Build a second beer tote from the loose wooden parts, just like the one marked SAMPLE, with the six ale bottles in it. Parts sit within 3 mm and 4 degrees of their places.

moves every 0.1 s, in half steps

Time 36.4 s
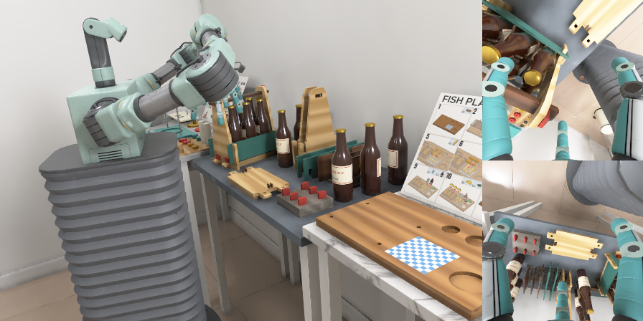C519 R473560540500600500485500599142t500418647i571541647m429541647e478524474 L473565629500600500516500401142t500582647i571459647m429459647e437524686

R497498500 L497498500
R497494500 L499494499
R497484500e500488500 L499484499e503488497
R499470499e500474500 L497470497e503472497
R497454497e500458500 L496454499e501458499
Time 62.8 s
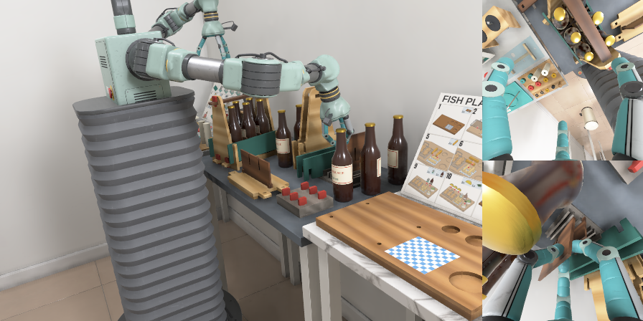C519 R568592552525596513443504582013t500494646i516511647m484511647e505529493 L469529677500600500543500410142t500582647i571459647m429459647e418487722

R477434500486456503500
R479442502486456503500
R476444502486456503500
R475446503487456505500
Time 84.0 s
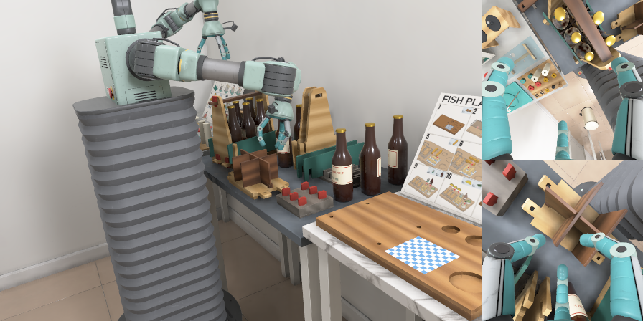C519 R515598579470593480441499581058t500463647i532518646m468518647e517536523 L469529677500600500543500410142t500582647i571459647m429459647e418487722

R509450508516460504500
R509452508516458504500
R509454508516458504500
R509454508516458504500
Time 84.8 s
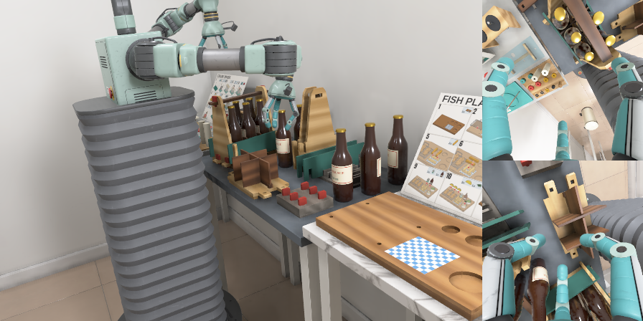C519 R520582583476596484409483538058t500463647i532518646m468518647e519523523 L469529677500600500543500410142t500582647i571459647m429459647e418487722

R510456510514456503500
R509456511513456501500
R510458513511458503500
R510460513511458503500
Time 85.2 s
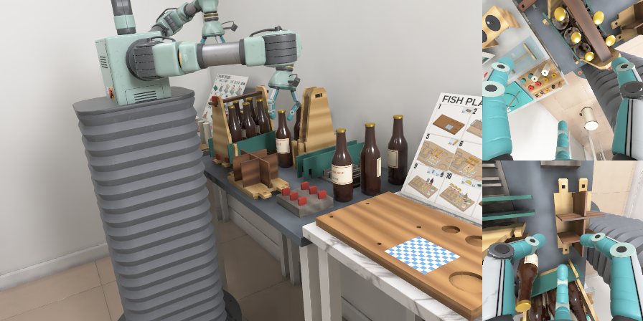C519 R522575585479597485403480510058t500463647i532518646m468518647e520517524 L469529677500600500543500410142t500582647i571459647m429459647e418487722

R512460511511458503500
R513460512513456501500
R514462514513456501500
R516464515513456501500
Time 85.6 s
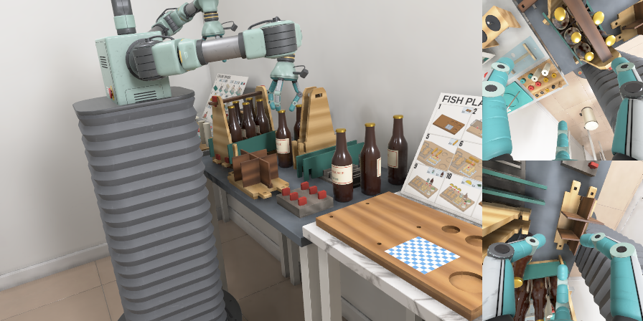C519 R525568588481597487404479481058t500463647i532518646m468518647e520511526 L469529677500600500543500410142t500582647i571459647m429459647e418487722

R514466517511456500500
R517466517511456500500
R519468518511456500500
R520470519510458501500
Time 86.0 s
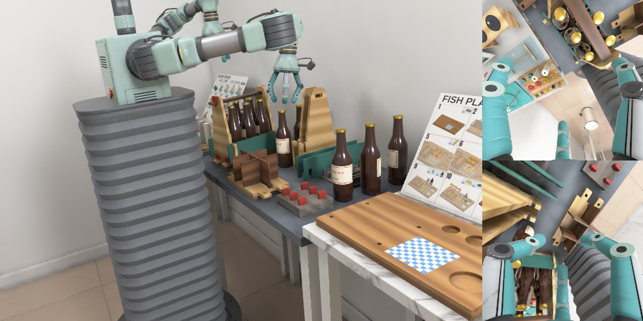C519 R529562591484598489413481454058t500463647i532518646m468518647e520506528 L469529677500600500543500410142t500582647i571459647m429459647e418487722

R519472521508458500500
R520474519510456498500
R522474521510456498500
R522476521510456498500
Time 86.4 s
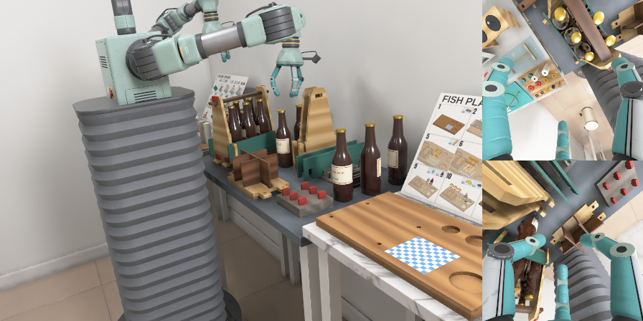C519 R533558595487599491429485431058t500463647i532518646m468518647e520501532 L469529677500600500543500410142t500582647i571459647m429459647e418487722

R523478522508456500500
R523478522508456500500
R523480522507456498500
R523482522508456497500
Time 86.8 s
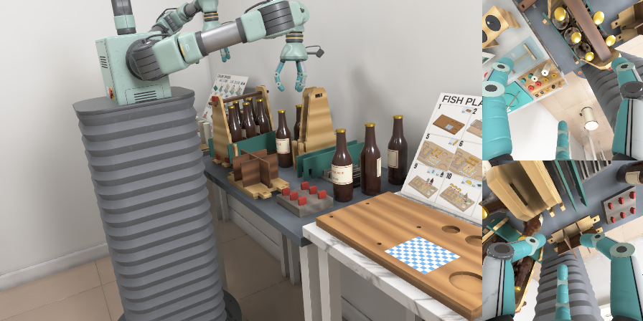C519 R538555599490599493451489414058t500463647i532518646m468518647e520498536 L469529677500600500543500410142t500582647i571459647m429459647e418487722

R525482524508456497500
R523484522508456497500
R523486522507456498500
R523488522506454497500
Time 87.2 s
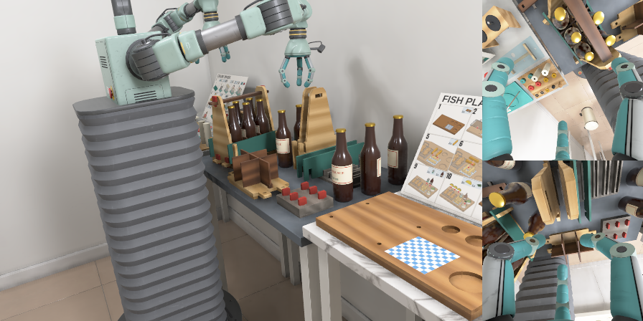C519 R543552604492600495477493403058t500463647i532518646m468518647e520495541 L469529677500600500543500410142t500582647i571459647m429459647e418487722

R523490522506454497500
R523492522507456496500
R523494522507456496500
R523496522506456497500
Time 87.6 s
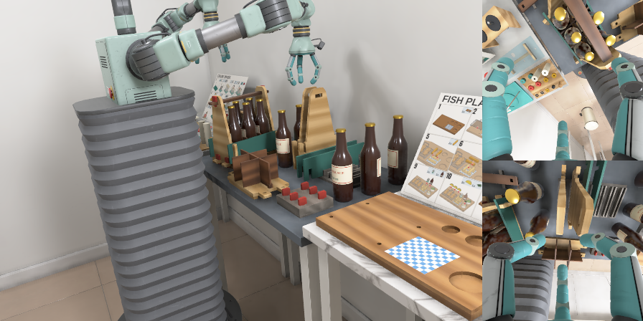C519 R548551608496600497506497400058t500463647i532518646m468518647e519494545 L469529677500600500543500410142t500582647i571459647m429459647e418487722

R522500521504456496500
R522502521504456496500
R522504521504456496500
R520502519504460496500
